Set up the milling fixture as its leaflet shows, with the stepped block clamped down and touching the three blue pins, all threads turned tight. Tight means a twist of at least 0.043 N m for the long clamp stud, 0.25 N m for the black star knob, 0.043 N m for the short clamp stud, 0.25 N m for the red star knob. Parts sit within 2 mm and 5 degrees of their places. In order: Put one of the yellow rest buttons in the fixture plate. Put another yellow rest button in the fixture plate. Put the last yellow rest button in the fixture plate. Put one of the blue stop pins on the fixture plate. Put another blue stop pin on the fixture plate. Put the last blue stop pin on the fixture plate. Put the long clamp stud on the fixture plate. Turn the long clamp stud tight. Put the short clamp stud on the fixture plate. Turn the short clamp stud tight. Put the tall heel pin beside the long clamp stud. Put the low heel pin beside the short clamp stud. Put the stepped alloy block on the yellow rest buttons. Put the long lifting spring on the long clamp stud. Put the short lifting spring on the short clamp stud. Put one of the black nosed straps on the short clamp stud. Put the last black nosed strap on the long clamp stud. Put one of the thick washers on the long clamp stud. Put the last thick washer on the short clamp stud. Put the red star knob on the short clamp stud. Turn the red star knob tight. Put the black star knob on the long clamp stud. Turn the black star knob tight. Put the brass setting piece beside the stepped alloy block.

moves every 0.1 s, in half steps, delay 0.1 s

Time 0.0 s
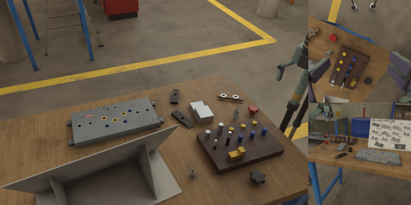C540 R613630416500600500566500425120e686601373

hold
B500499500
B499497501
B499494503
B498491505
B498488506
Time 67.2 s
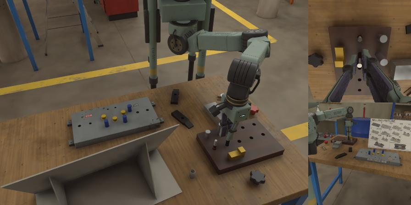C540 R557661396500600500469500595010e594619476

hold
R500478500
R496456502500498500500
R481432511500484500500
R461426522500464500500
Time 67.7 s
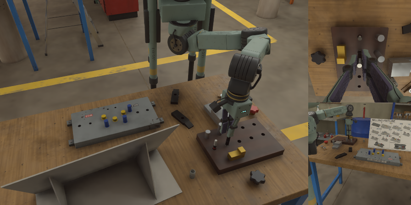C540 R557655396500600500467500594010e593617476

R441440535502442499500
R424464545502426499500
R415484549500418500500
R413496550500416500500
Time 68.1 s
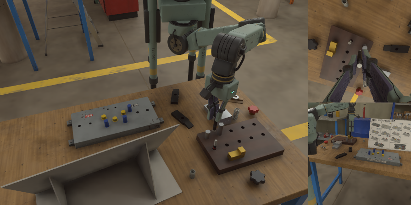C540 R544645404501600500431500572010e590608478

R414506552501414502500e491486500
R412510552501414502500e491500491
R415512551501418502500e487508482
R413512550500416500500e483512477
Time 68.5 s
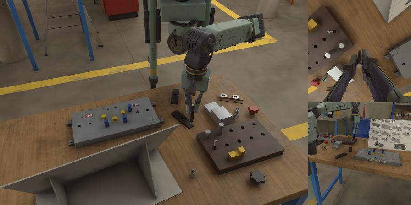C540 R526646414500600500402500521010e587604478

R413512550500414500500e478506475
R413512550501414502500e473502475
R414510552501416502500e469498474
R415510551501416502500e464506468
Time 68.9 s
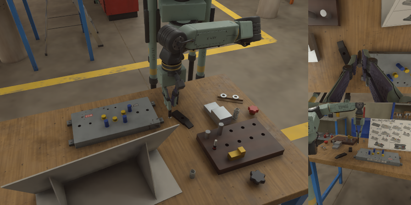C540 R508648424500600500408500462010e583604473

R414510552500414500500e459504466
R413510550500414500500e452502467
R416510548501418502500e450502467
R422510546501424502500e452502471
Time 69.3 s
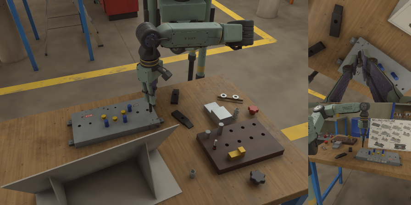C540 R490650434501600499445500416010e574605467

R443508534501444502500e464494483
R463506521500464500500e475488494
R484502509501480502500
hold
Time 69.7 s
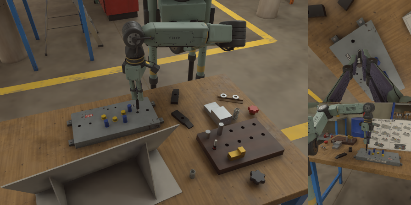C540 R479652441500600500478500402010e566603463

hold
R500500500
R500502500
R500508500
R502516499
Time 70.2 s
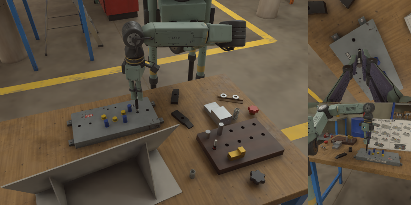C540 R479652441500600500480500402010e566603463

R502516499
R502512499
R500506500
hold
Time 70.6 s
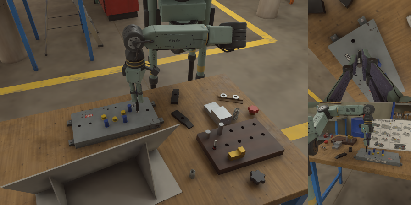C540 R479655441500600500480500402011e567604462

hold
R501504497499534498500
R500504496499570498500
R498504495500598500500
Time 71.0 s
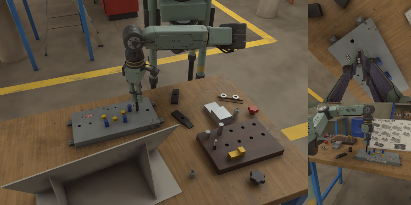C540 R479655440500600500465500406010e567605462

R498504495500612500500e492552473
R496504495500622500500
R494504496500622500500
R495504498500624500500e491516491
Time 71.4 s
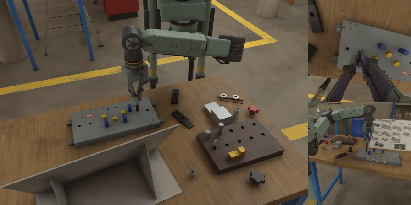C540 R478655439500600500409500459010e565614457

R493504499500622500500e495500498
R494504501500624500500e496492502
R495504502500622500500
R495504504500622500500e497504497
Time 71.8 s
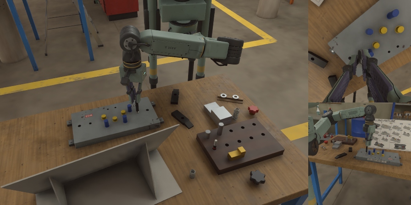C540 R477655439500600500409500542010e563616456

R495504504500624500500e497504497
R496504506500622500500e501494502
R499504507500622500500e499506498
R501504506500622500500e503498503
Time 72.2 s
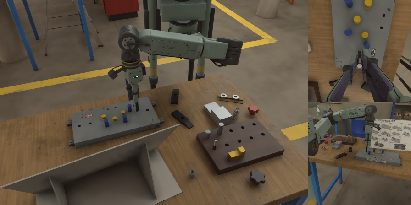C540 R476655441500600500472500596010e562616455

R501504506500624500500e502506499
R503504507500622500500e503496503
R505504506502622499500e504506498
R506504504502622499500e506496504
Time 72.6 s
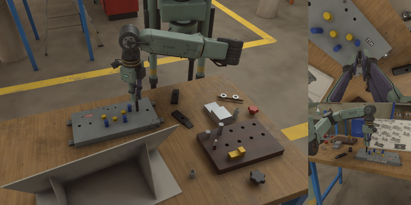C540 R476655442500600500555501584010e563616455

R506504504500624500500
R508504503500624500500e506498504
R507502501499624498500e506496504
R509502500499622498500e507492506
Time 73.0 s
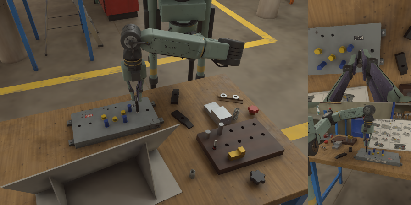C540 R477655443499600500599501513010e564617456

R508502499500624500500e504506500
R507502497502624499500e505500502
R506502495501616497500e500512496
R505502496499598498500e499522492
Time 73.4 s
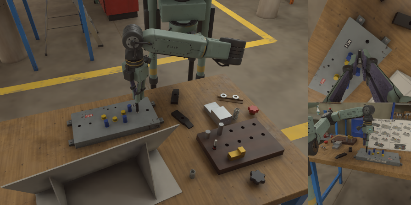C540 R479655442500600500574500432010e565617456

R503502497500574500500
R501502497500542500500
R502502499
R502502499500502500500
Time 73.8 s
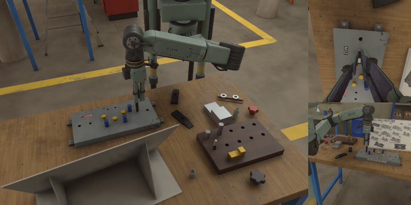C540 R479656442500600500537500407010e565621455

hold
hold
R500502500499500498510
R500502500499498498508
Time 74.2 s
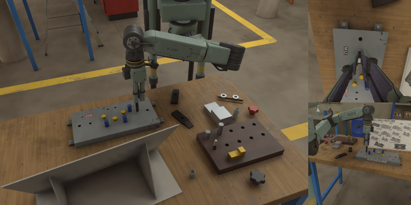C540 R479656442500600500536500407011e565621455

R500502500500498500500
hold
R500500500500494500500
R499498503500466500500
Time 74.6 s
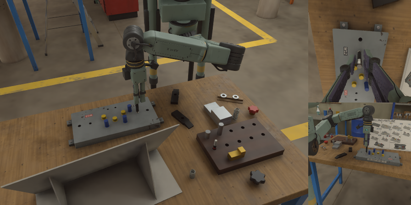C540 R479656442500600500537500407019e565621455

R497496503500434500500
R497498503500404500500
R495500504500388500500
R495500504500378500500e503448523
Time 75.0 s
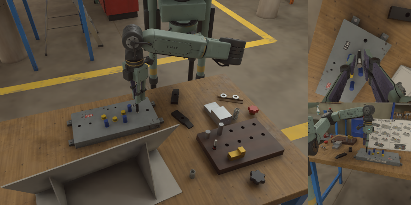C540 R479656442500600500578500437019e565617456

R495498502500376500500
R494498501500380500500e498476510
R493500499501380502500e494494501
R492502497500376500500e494502496
